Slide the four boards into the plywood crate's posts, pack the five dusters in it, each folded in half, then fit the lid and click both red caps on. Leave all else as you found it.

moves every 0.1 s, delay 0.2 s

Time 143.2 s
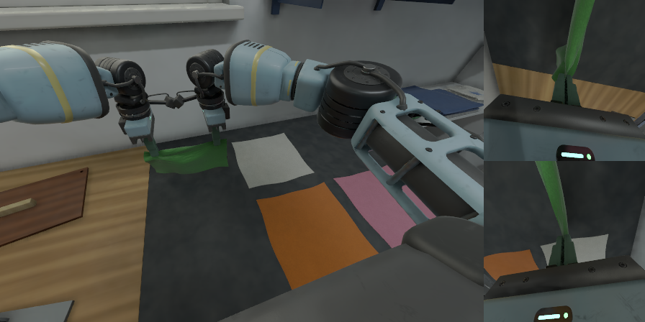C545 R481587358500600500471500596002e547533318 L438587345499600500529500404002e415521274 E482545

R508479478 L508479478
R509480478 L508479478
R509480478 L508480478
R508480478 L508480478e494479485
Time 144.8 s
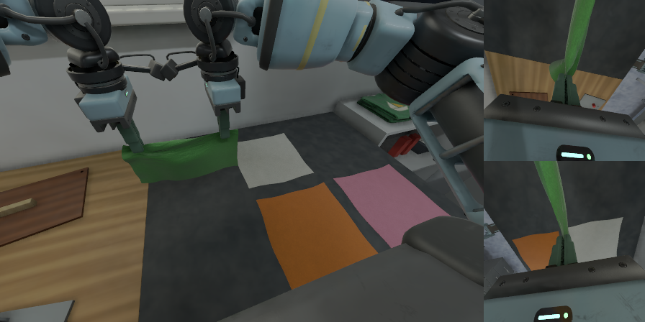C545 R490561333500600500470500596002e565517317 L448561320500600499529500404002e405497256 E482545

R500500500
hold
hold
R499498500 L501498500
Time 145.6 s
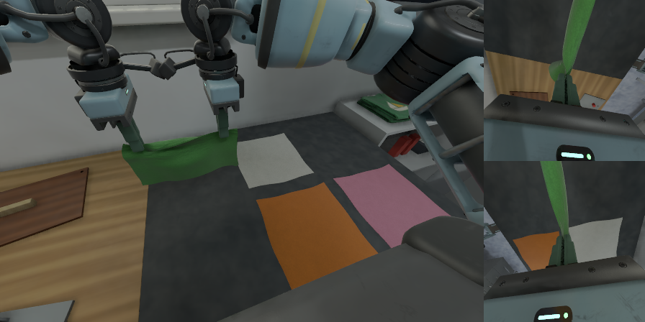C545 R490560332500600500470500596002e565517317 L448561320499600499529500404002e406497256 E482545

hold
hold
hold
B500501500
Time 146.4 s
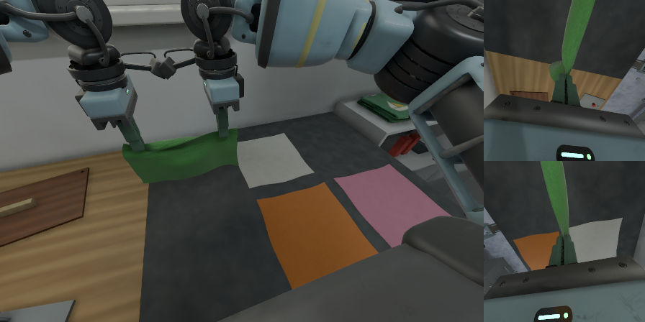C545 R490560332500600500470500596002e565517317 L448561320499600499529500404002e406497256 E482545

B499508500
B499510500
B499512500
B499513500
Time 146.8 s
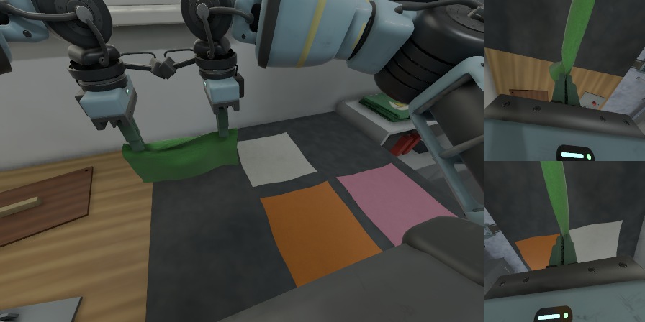C545 R490560332500600500470500596002e565517317 L448561320499600499529500404002e406497257 E482545

B499514499
B499515499
B499516500
B499518500
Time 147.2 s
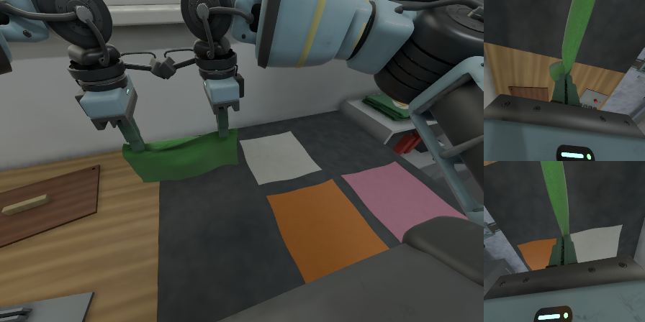C545 R490560332500600500470500596002e565517317 L448561320499600499529500404002e407497257 E482545

B498519500
B498520500
B498522500
B498523499
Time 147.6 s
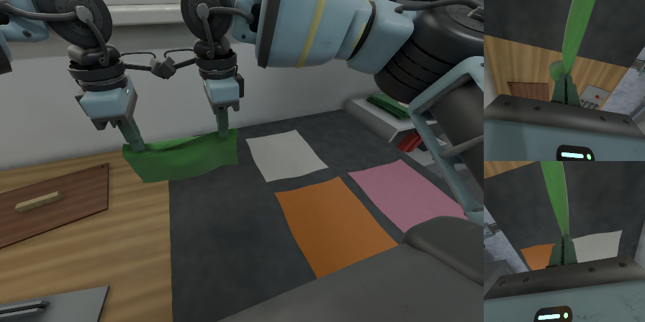C545 R490560332500600500470500596002e566517317 L448561320499600499529500404002e407497257 E482545

B498524499
B498525500
B498526500
B498527499
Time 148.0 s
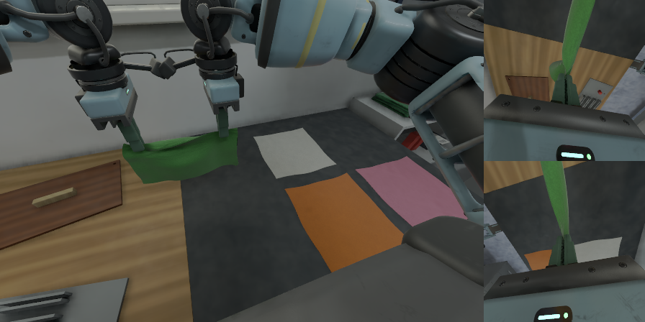C545 R490560332500600500470500596002e566517317 L448561320499600499529500404002e407497257 E482545

B498528499
B498529500
B497530500
B497531499
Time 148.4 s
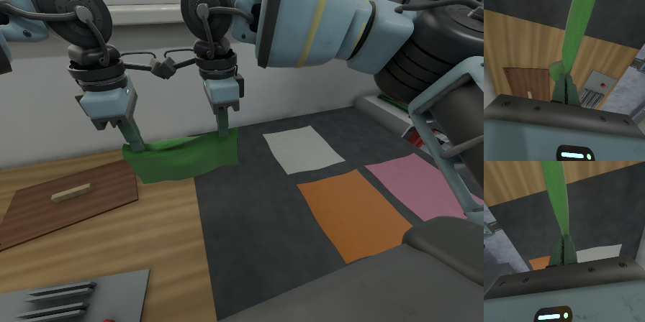C545 R490560332500600500470500596002e566517317 L448561320499600499529500404002e407497257 E482545

B497532499
B497533500
B497533500
B498534499
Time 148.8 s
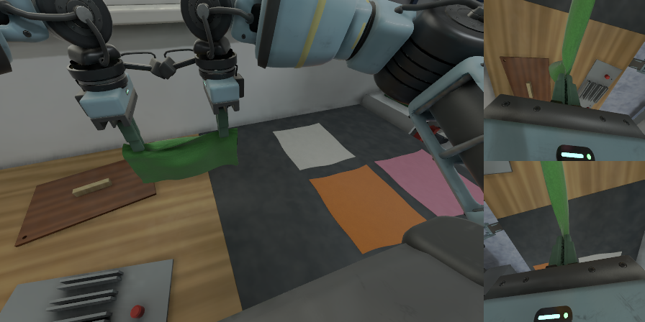C545 R490560332500600500470500596002e566517317 L448561320499600499529500404002e408497257 E482545

B498535499
L500500500 B497536500
B497537500
B497537499
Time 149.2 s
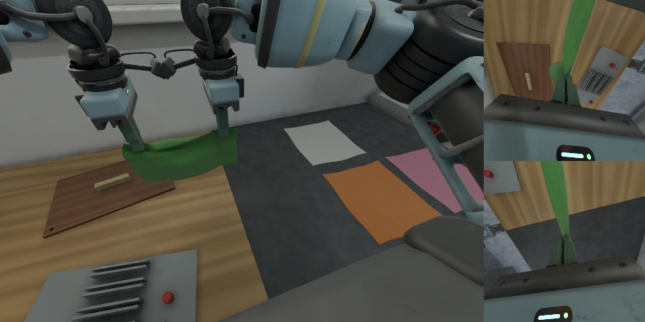C545 R490560332500600500470500596002e566517317 L448561320499600499529500404002e408497257 E482545

B497537499
B496538499
B496539500
B497539500
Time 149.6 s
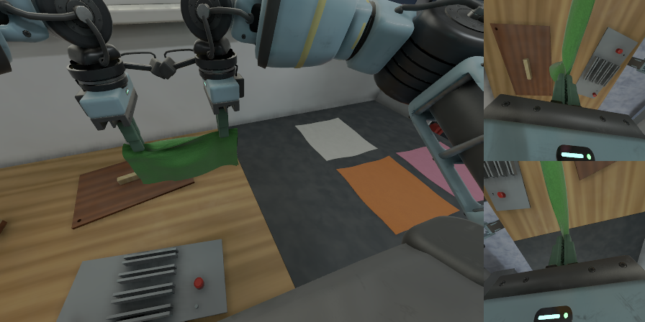C545 R490560332500600500470500596002e567517317 L448561320499600499529500404002e408497257 E482545

B497540499
B497540499
B497540499
B497540500
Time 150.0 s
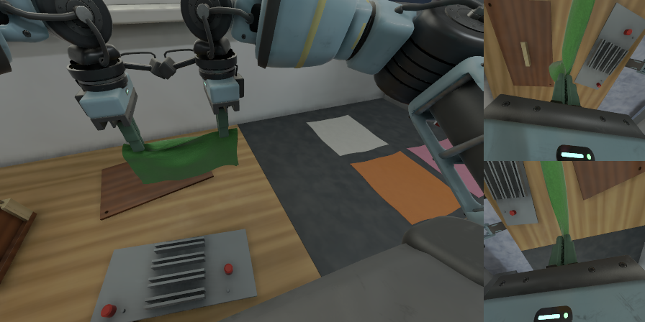C545 R490560332500600500470500596002e567517317 L448561320499600499529500404002e408497257 E482545

B496541500
B496541499
B497541499
B497541499
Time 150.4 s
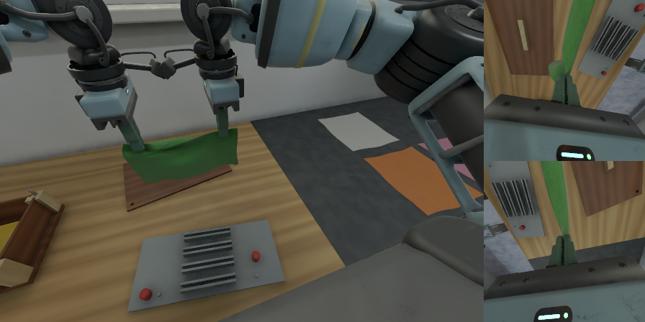C545 R490560332500600500470500596002e567517317 L448561320499600499529500404002e408497257 E482545

B497541499
B497541499
B496540500
B496540500
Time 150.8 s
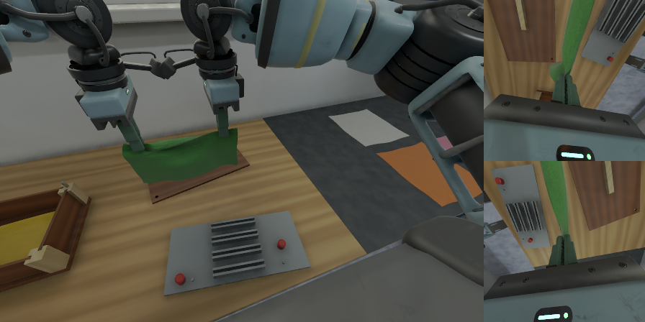C545 R490560332500600500470500596002e567517317 L448561320499600499529500404002e408497257 E482545

B497540500
B497540499
B497540499
B497540499
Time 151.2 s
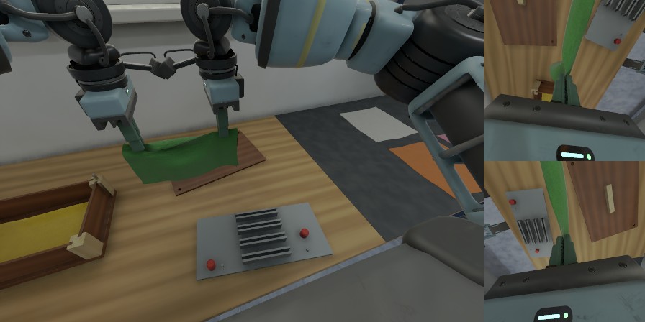C545 R490560332500600500470500596002e567517318 L448561320499600499529500404002e408497257 E482545

B497539499
B496538500
B496538500
B497538499
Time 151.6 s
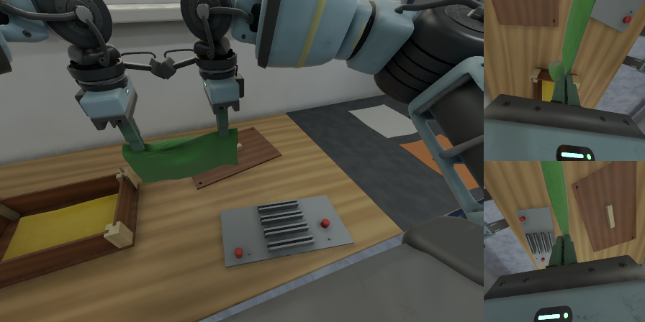C545 R490560332500600500470500596002e567517318 L448561320499600499529500404002e408497257 E482545

B497538499
B497537500
B497536500
B497536499
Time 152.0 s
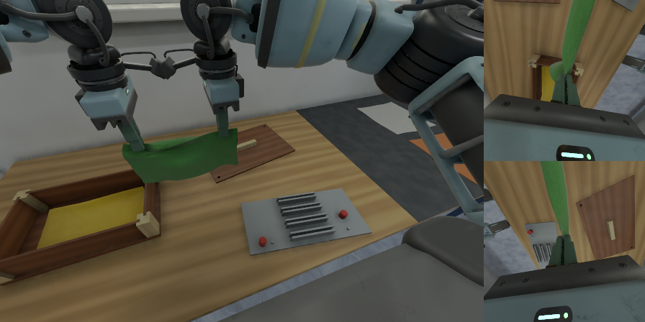C545 R490560332500600500470500596002e567517317 L448561320499600499529500404002e408497257 E482545

B497535499
B497533499
B498533500
B498532500
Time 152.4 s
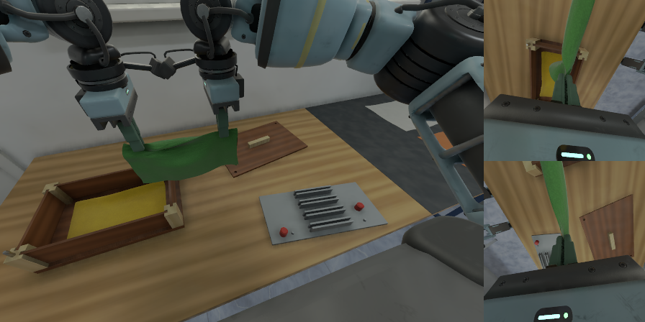C545 R490560332500600500470500596002e567517317 L448561320499600499529500404002e408497257 E482545

B497531500
B497531499
B498530499
B498529499
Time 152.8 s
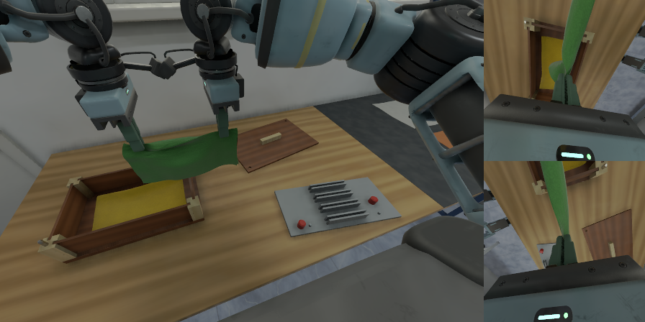C545 R490560332500600500470500596002e566517317 L448561320499600499529500404002e408497257 E482545

B498527500
B498526500
B498525500
B498524499
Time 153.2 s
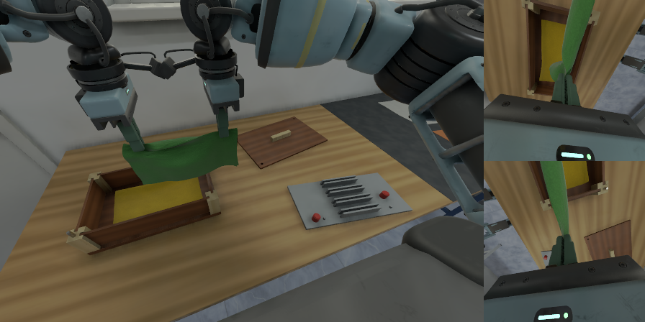C545 R490560332500600500470500596002e566517317 L448561320499600499529500404002e407497257 E482545

B498523499
B498522500
B498521500
B498520500
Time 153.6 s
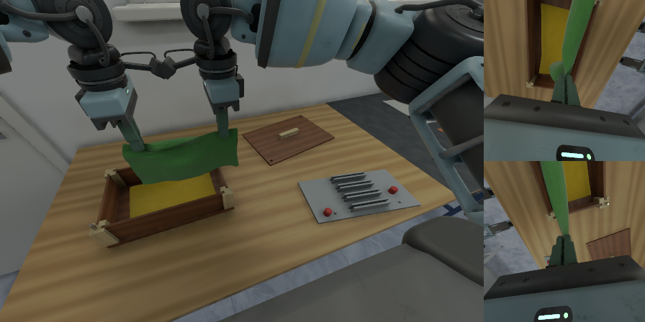C545 R490560332500600500470500596002e566517317 L448561320499600499529500404002e407497257 E482545

B498518500
B499517500
B499516499
B499515499
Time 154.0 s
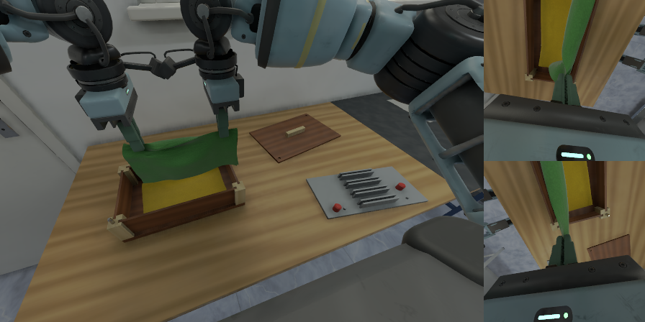C545 R490560332500600500470500596002e566517317 L448561320499600499529500404002e407497257 E482545

B499513500
B499511500
B499510500
B499509500
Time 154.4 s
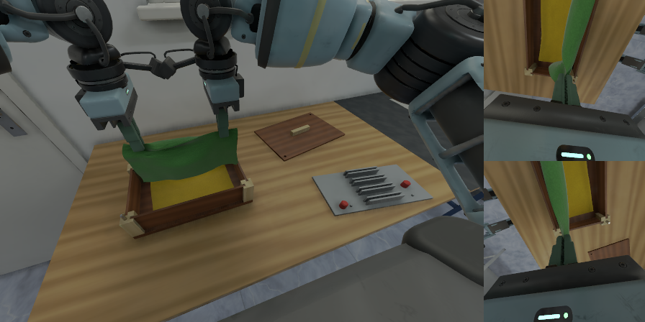C545 R490560332500600500470500596002e566517317 L448561320499600499529500404002e407497257 E482545

B499508500
B499506500
B500505500
B500504500
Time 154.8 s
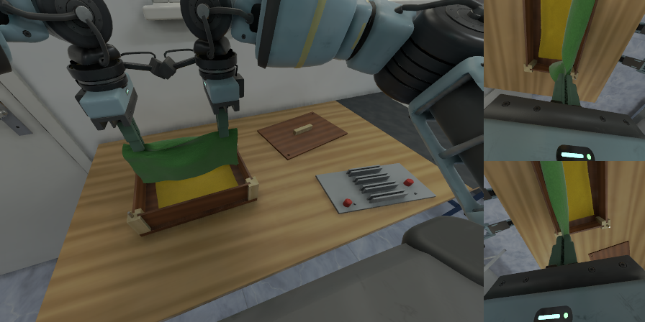C545 R490560332500600500470500596002e565517317 L448561320499600499529500404002e406497256 E482545

hold
hold
hold
hold
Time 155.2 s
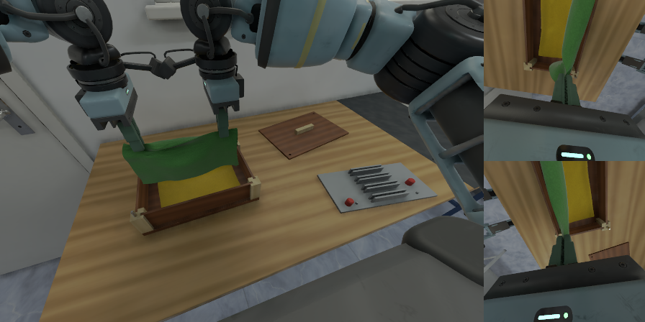C545 R490560332500600500470500596002e565517317 L448561320499600499529500404002e406497256 E482545

hold
hold
hold
hold
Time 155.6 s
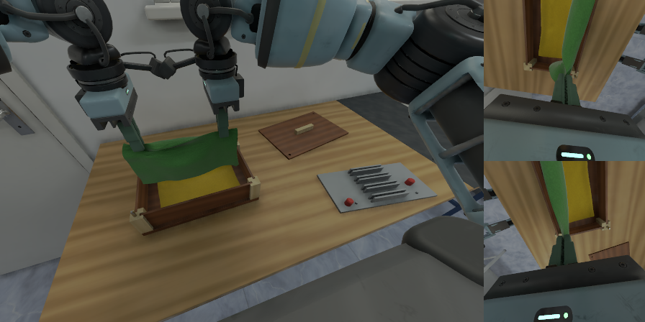C545 R490560332500600500470500596002e565517317 L448561320499600499529500404002e406497256 E482545

hold
hold
hold
hold
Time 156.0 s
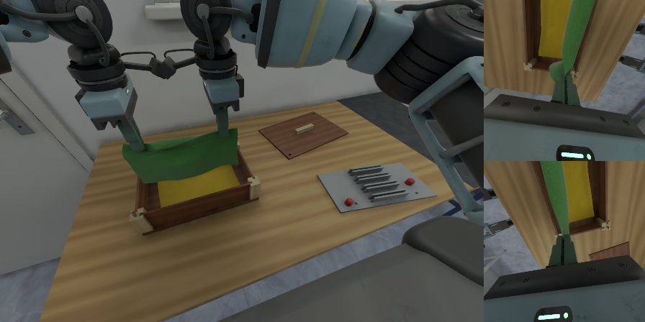C545 R490560332500600500470500596002e565517317 L448561320499600499529500404002e406497256 E482545

hold
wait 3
R499501504 L499501503
R497503508 L498503507
R496505512500499500500 L496506512500499500500
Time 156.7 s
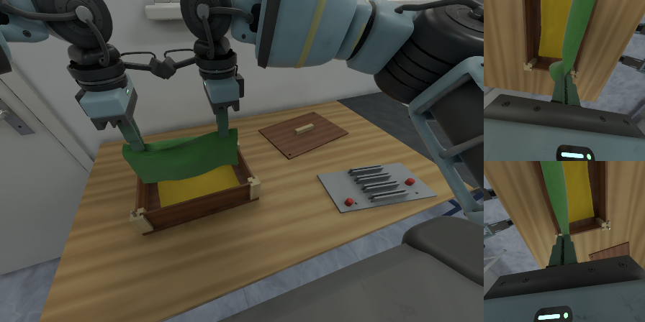C545 R490560333500600500470500596002e565517317 L448561320499600499529500404002e406497256 E482545

R495505515 L495506514
R495506516500499500500 L495507515500499500500
R495506517500499500500 L495507516501498500500
R494506518500499500500 L495507516
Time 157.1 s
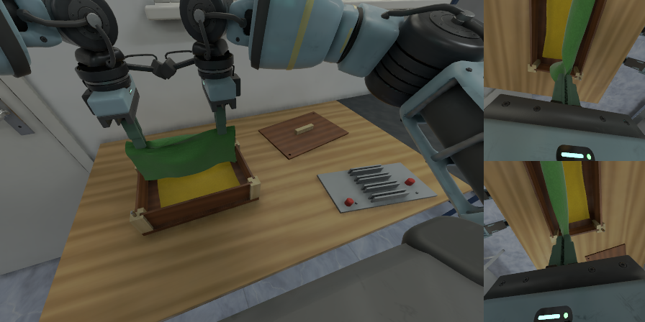C545 R488562338500600500470500595002e562518317 L446563325499600499530499405002e407499259 E482545

R494506517500499500500 L495507516500499500500
R494506517501499500500 L495508516500499500500
R495506518501499500500 L495510515
R495509516 L496512512
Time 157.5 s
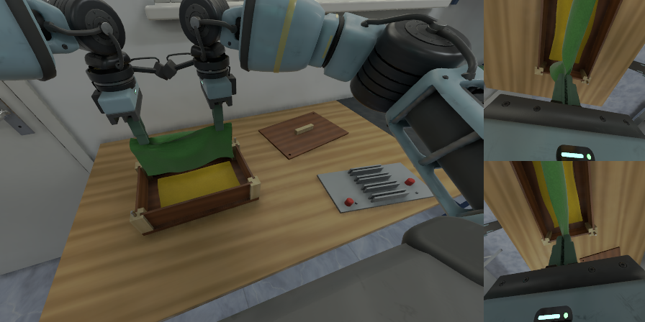C545 R486565346500600499468501595002e557520317 L444566333500600500532500405002e410503263 E482545

R495512513500499500500 L497515509500499500500
R496514511 L497516508
R497516509 L498517507
R498518507 L498517506
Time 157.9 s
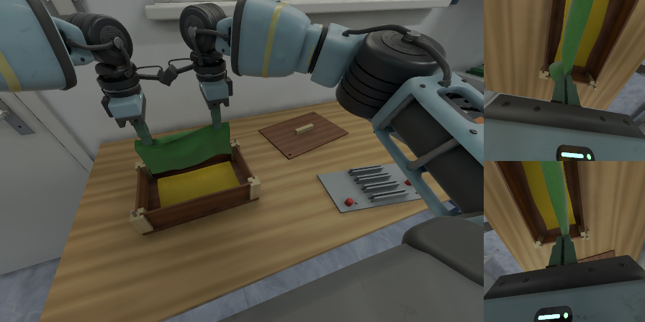C545 R484569352500600500467500594002e552523318 L443572338500600500534500406002e412508267 E482545

R498518506 L498518505
R498518505 L498518505
R498519504 L498518504
R499518504 L499517501
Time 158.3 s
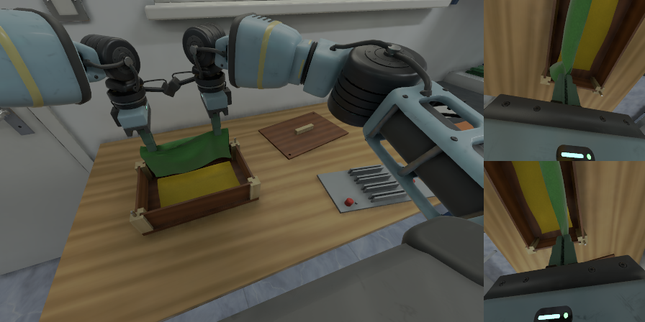C545 R482577355500600500467500594002e550527318 L442580340500600500533500406002e413513269 E482545

R499518502 L501517498
R502516496 L503514492
R504513489 L504511487
R505512486 L505509485
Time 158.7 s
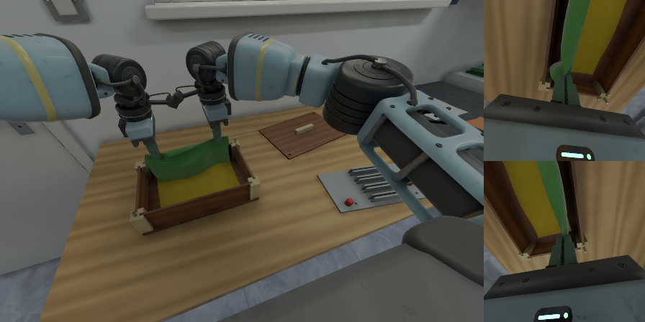C545 R482585356501600500467500594003e549531319 L442587340500600500534500406002e412516271 E482545

R506511485 L506510486
R506511485 L505511487
R505511486 L505512487
R505512486 L504511487
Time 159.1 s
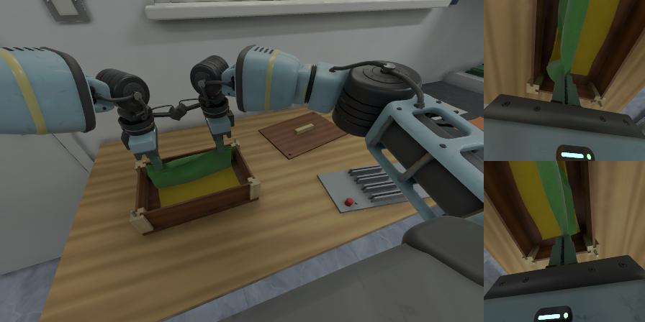C545 R484590350500600500467500594003e555533320 L444592334500600500534500406002e409515269 E482545

R505513486 L504512486e497495496
R505513486 L505513487e498498498
R505513487 L505513488e497500498
R504514488 L504514488
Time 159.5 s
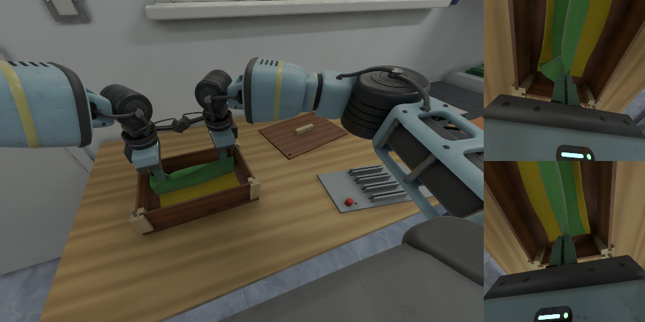C545 R487596344500600500467500594002e559535321 L446597328500600500534500406002e407514267 E482545

R504514488 L504513489
R505515488 L504514489
R505515488 L504514489
R504515489 L504515489
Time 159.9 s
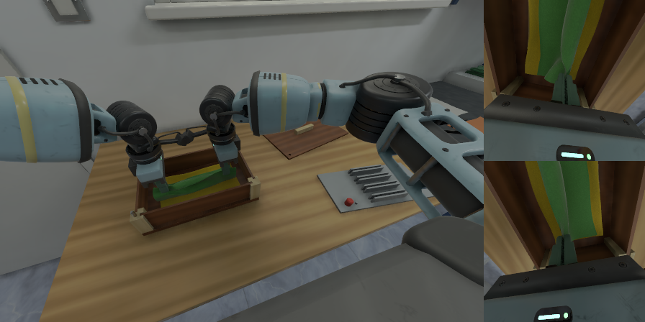C545 R488602339500600500467500594002e563538321 L448603323500600500534500406002e406515267 E482545

R504515489 L504515490
R503514490 L503514491
R503512492 L503511492
R502509494e502500500 L502508495
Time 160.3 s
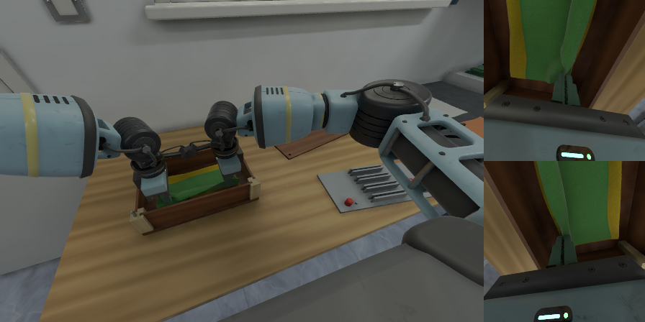C545 R490609334500600500467500594003e565541321 L450610318500600499534499406002e405516267 E482545

R502506496 L501506496
R501502498 L500503498
R500501500
L500501500
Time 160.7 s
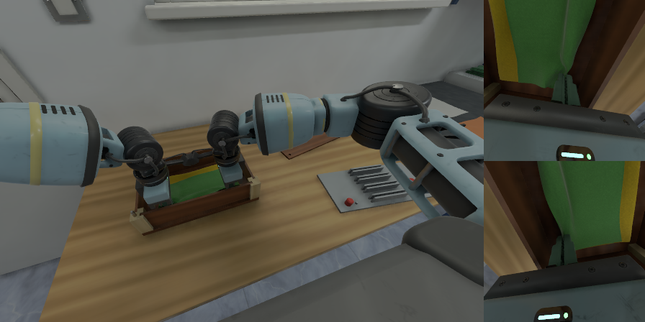C545 R491612331500600500467500594003e566542321 L450613316500600500534499406002e405517268 E482545

hold
R500500500500500500521 L500501500500500500522
hold
hold
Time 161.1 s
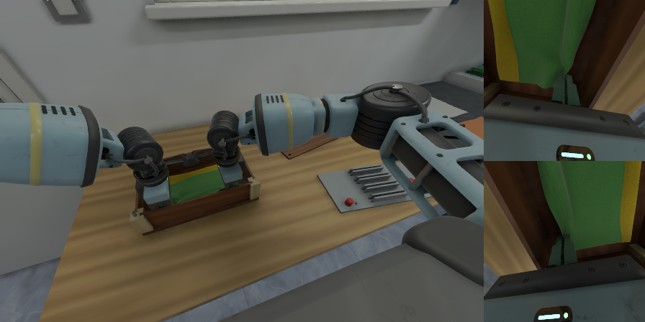C545 R491612331500600500467500594004e566542321 L450613316500600500534500406002e405517268 E482545

hold
hold
hold
R500493500 L500493500
R500486500 L500485500
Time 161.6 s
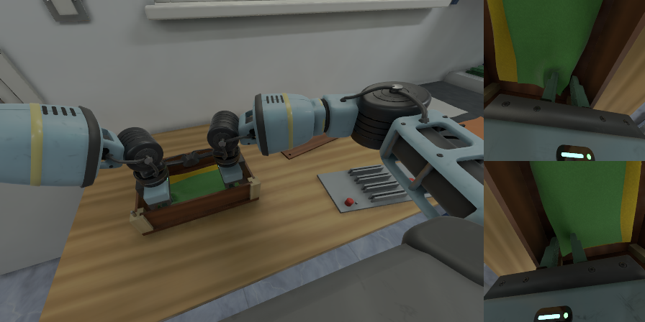C545 R491612331500600500467500594024e566542321 L450613316500600500534499406024e405517268 E482545

R500479500 L500476500
R500475500 L500472499
R500471501 L500469500
R500470501500500500509 L499469502500501500509
